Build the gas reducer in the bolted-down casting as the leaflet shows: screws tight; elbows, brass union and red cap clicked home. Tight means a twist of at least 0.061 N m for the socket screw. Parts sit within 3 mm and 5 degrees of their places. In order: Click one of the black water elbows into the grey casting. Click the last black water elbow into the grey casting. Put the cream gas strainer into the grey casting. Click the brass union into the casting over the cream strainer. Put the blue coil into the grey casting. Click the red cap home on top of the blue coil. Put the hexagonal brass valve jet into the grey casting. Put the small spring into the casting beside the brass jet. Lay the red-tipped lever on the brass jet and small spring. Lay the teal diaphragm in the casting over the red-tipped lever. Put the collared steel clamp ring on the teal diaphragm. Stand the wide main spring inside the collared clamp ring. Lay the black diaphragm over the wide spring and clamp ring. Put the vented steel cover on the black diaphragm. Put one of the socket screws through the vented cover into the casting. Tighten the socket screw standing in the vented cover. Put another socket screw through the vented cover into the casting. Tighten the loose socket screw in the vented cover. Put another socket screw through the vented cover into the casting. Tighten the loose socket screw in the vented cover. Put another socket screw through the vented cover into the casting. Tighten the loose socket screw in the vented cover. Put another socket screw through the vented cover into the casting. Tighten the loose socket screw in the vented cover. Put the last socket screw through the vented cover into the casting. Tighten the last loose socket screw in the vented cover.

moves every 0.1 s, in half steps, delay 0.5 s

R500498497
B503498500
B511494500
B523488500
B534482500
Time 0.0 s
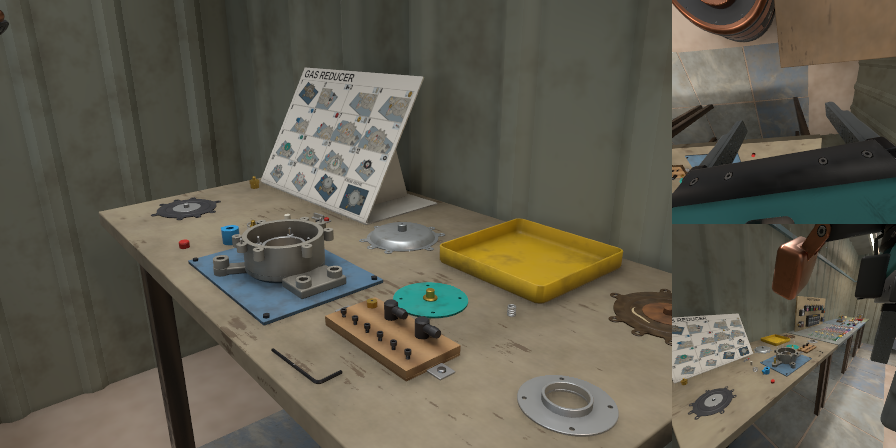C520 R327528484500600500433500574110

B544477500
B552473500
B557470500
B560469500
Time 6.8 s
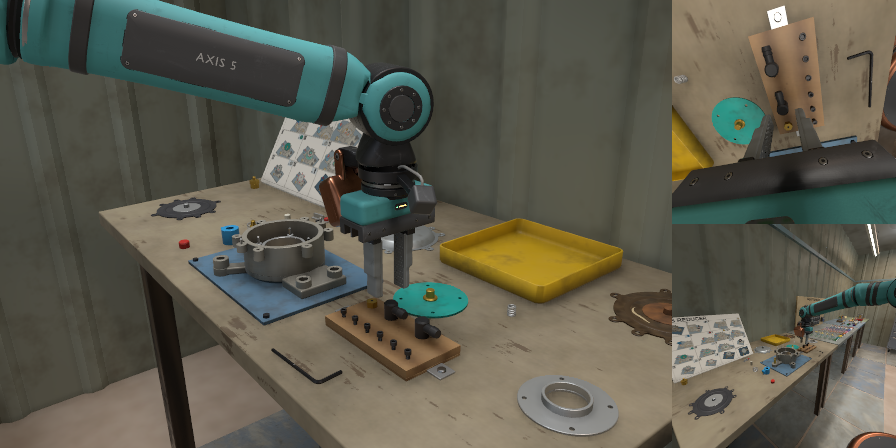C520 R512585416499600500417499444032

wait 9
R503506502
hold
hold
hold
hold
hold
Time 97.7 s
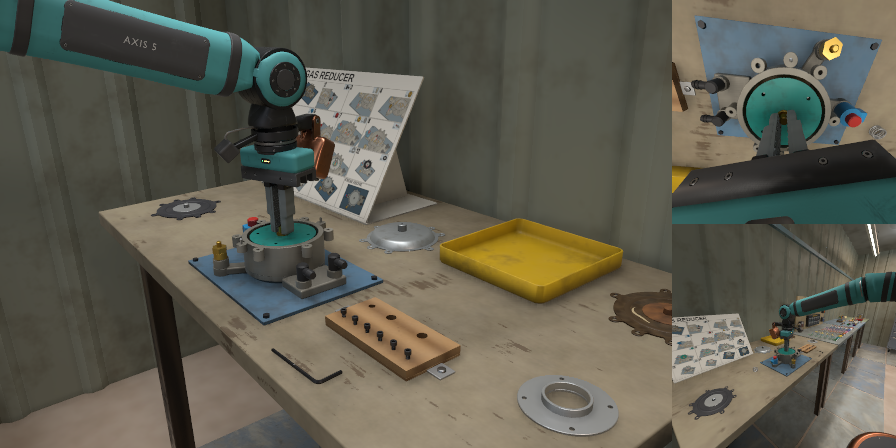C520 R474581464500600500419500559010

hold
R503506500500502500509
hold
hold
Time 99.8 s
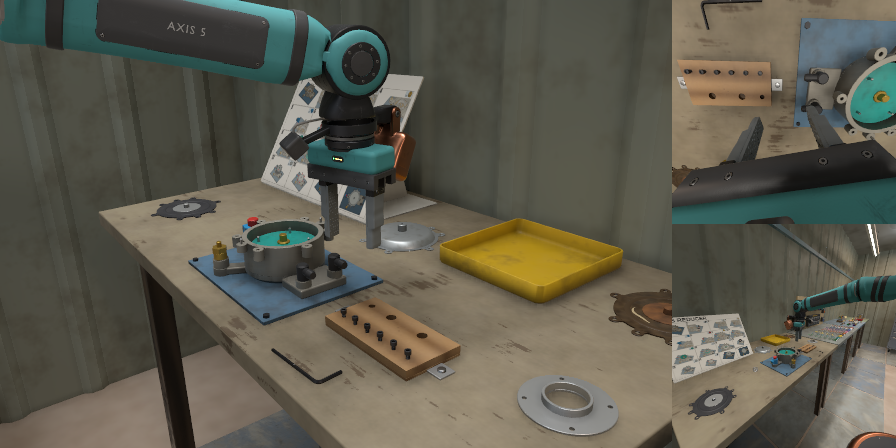C520 R503575431499600501425499566061

R622532364499510499500
R621532364499510499500
R612532372499508499500
R599528387499508499500
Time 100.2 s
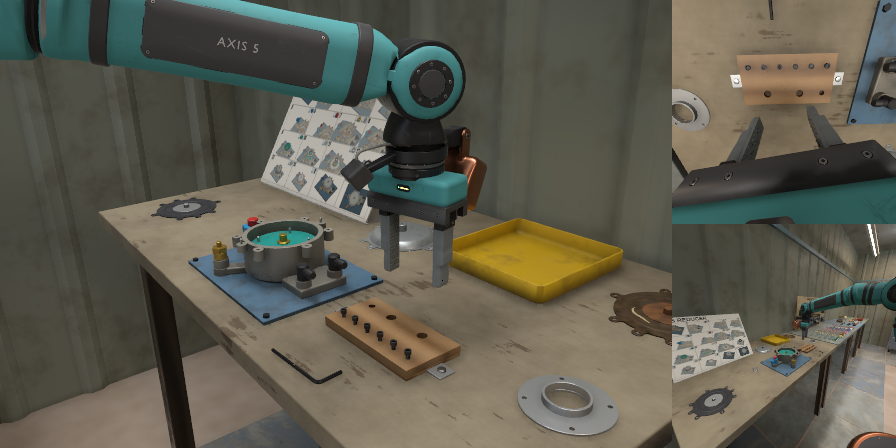C520 R521579409499600501428499569061

R577530413
R552536442497504500500
R531540468
R515538486
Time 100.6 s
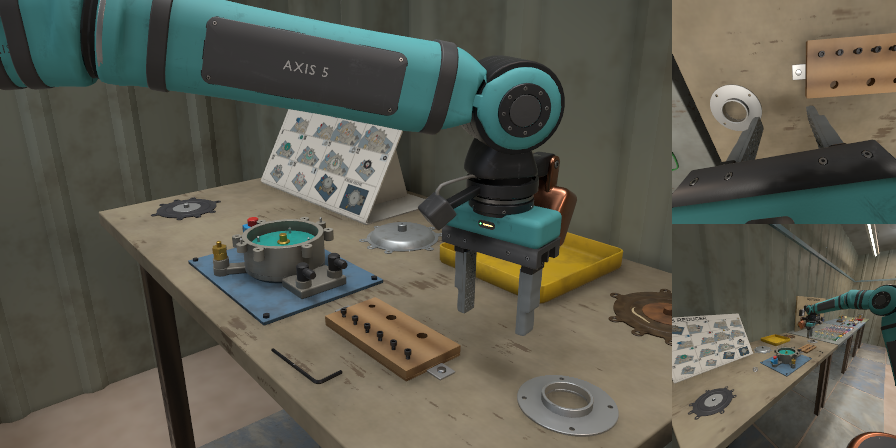C520 R540583388500600501432499573061

R505526497
R503516500
hold
hold
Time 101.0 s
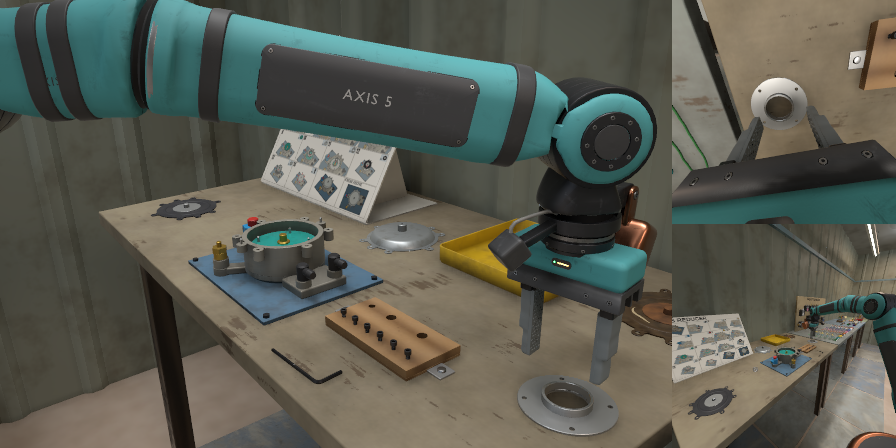C520 R552588374500600501434499575061

hold
hold
hold
hold
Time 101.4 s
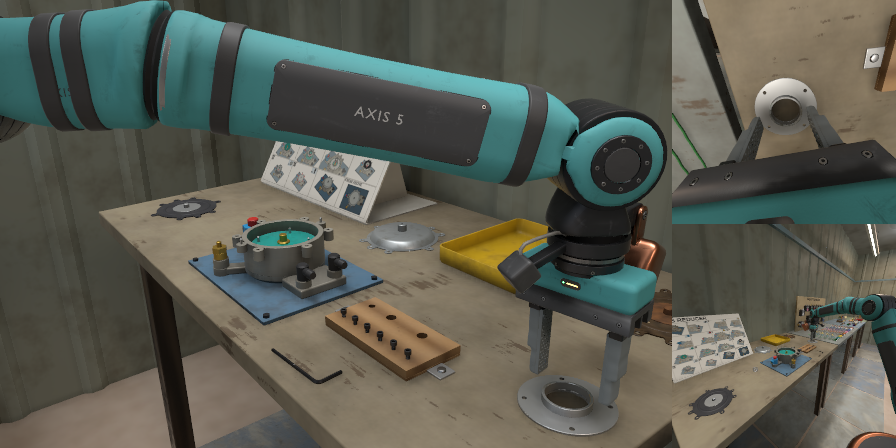C520 R553592373500600500434500575061

hold
hold
hold
hold
R497502503
R496502505
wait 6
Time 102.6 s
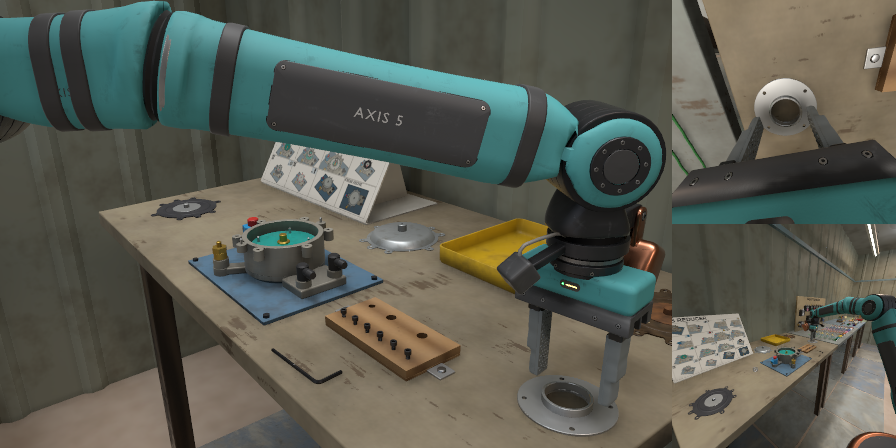C520 R553592373500600500434500575061

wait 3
R500516503
R499530504
R499534504
R499530504
hold
R500510503500500500495
hold
hold
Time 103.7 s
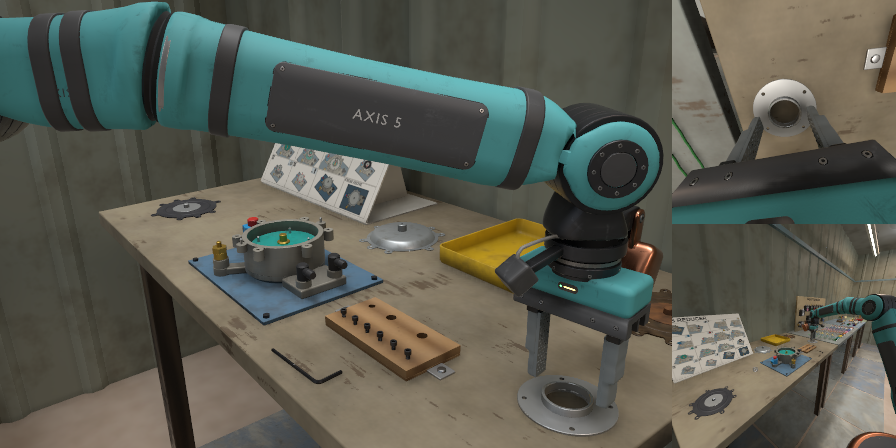C520 R552593373500600500434500575061

R502502501500500500495
hold
R500502503500500500495
hold
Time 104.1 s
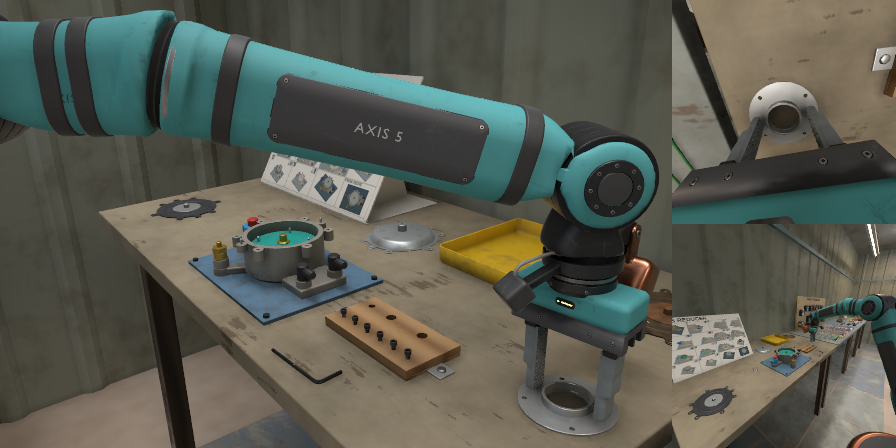C520 R552597374500600500434500575060

R500502503500500500495
hold
hold
R499500504
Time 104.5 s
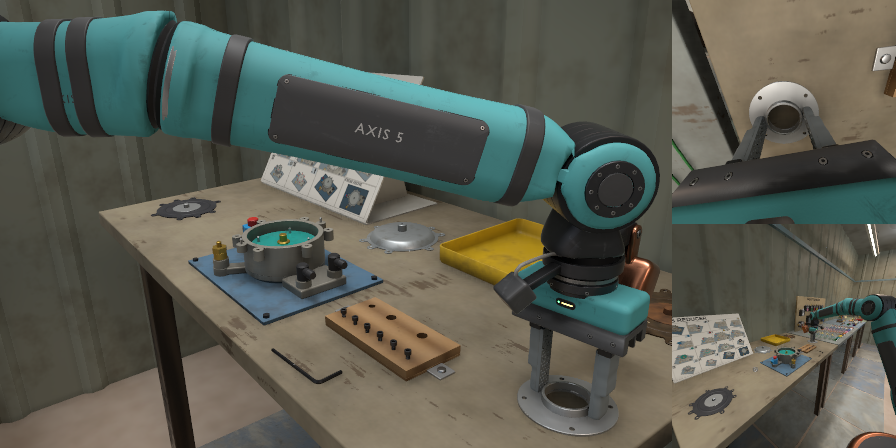C520 R552597373500600500434500575051

R492488512
R482476524
R457466550
R435466578500498500500
R412468604
R399470619
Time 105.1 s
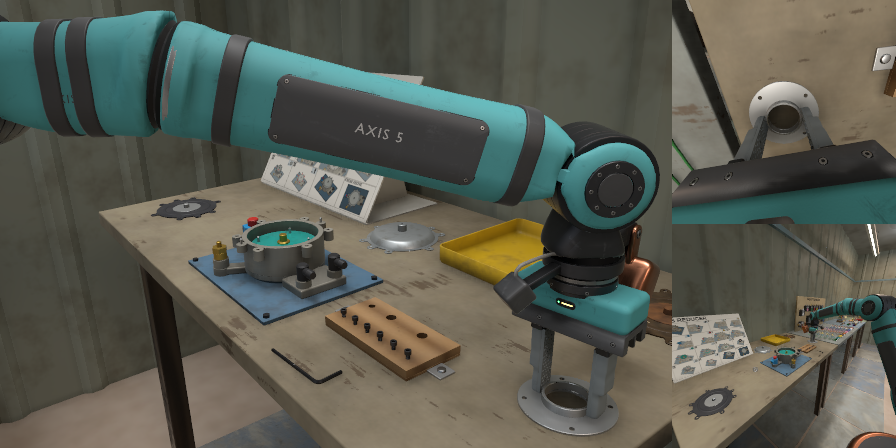C520 R552597374500600500434500575048

R392472626500498500500
R389470629
R389472628500496500500
R390472629
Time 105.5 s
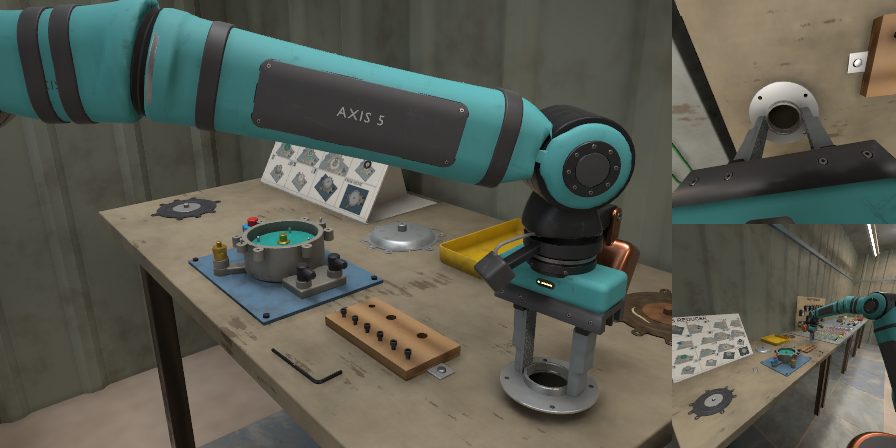C520 R547592379500600500434500575048

R389472629
R390470630501498501500
R389470629501498501500
R389472629
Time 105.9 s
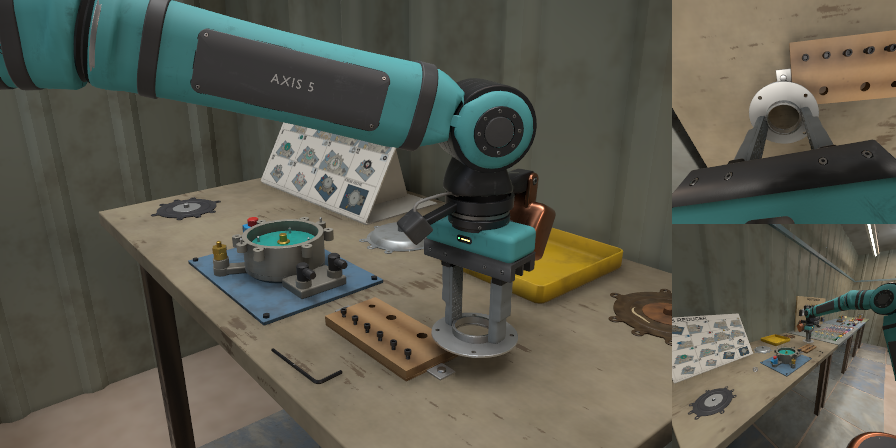C520 R531588398500600500433500574048

R387478630501498501500
R389482631501496501500
R388490631
R391496630
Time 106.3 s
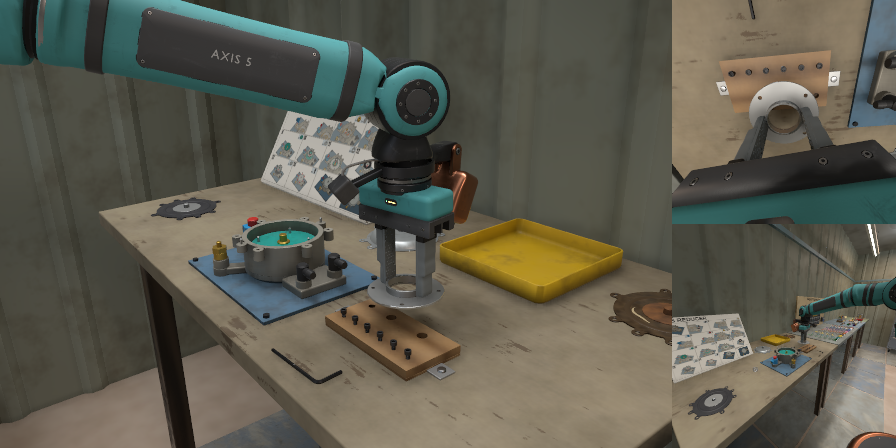C520 R514583417501600500432501574048

R398500621
R407502608500498500500
R431508583
R453516557
